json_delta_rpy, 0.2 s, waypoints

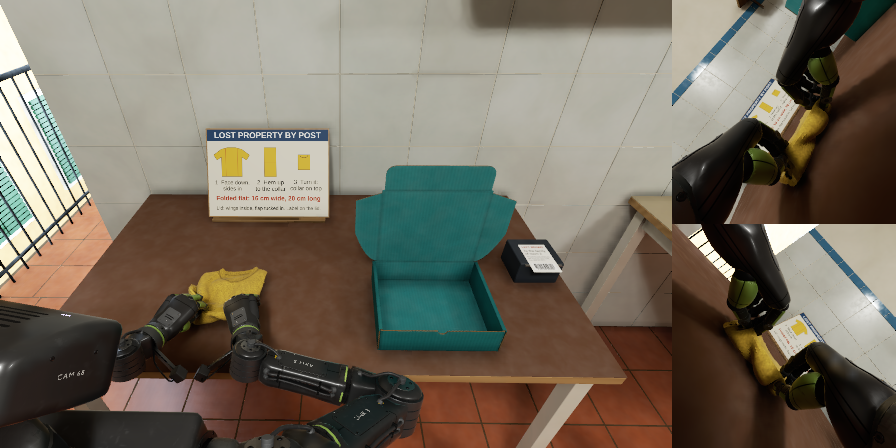R 488 -61 835, 65 1 -76, 67 47 58, 0, tips 20 46 122, 21 62 127, 4 56 126, -12 50 122, -27 52 109. L 486 57 833, 65 0 -76, -68 46 -57, 0, tips 14 -54 118, 23 -61 126, 4 -58 126, -13 -51 122, -27 -53 109. Base. Camera -121 -309 1572, 80 2 -60, 2 -100 -1

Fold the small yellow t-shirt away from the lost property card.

{"right": {"position": {"x": -7.7, "y": -0.4, "z": -2.3}, "rotation": {"roll": -0.1, "pitch": 1.6, "yaw": 0.0}, "thumb": {"thumb_x": -2.4, "thumb_y": 14.5, "thumb_z": -6.3}, "index": {"index_x": -0.6, "index_y": -17.6, "index_z": -6.0}, "middle": {"middle_x": 0.6, "middle_y": -6.4, "middle_z": -3.5}, "ring": {"ring_x": 0.0, "ring_y": -0.1, "ring_z": 0.0}, "little": {"little_x": 0.1, "little_y": 0.0, "little_z": 0.0}}, "left": {"position": {"x": -7.4, "y": -0.4, "z": -2.1}, "rotation": {"roll": 0.1, "pitch": 1.5, "yaw": -0.2}, "thumb": {"thumb_x": 6.5, "thumb_y": -23.0, "thumb_z": -16.4}, "index": {"index_x": -3.6, "index_y": 27.3, "index_z": -12.3}, "middle": {"middle_x": 0.9, "middle_y": 13.9, "middle_z": -7.0}, "little": {"little_x": 0.1, "little_y": 0.0, "little_z": 0.0}}, "base": {"forward": -0.1, "left": 0.0, "turn_left": 0.0}}
